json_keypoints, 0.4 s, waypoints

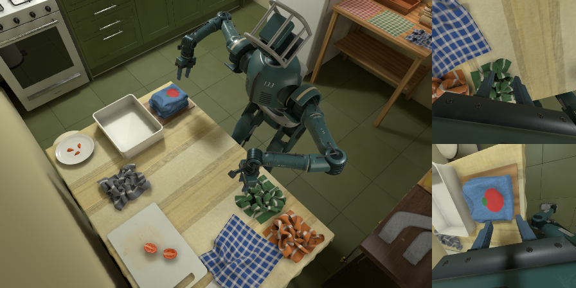R 273 -430 945, 30 2 -95, -95 -11 -30, 50. L 447 288 937, 13 -6 -99, -44 -90 0, 40. Base. Camera 952 732 2180, -36 -45 -82, -79 61 1
{"right": {"points": [237.0, -432.8, 1059.5, 306.2, -426.5, 955.6, 240.1, -434.0, 934.6]}, "left": {"points": [431.2, 296.0, 1055.4, 433.6, 261.4, 936.6, 460.4, 315.6, 936.8]}, "base": [0.0, 0.0, 0.000]}

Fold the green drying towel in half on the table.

{"right": {"points": [288.5, -412.7, 1122.3, 328.8, -394.4, 1005.4, 266.6, -425.4, 999.9]}, "left": {"points": [431.2, 296.0, 1055.8, 433.7, 261.4, 937.0, 460.5, 315.5, 937.2]}}
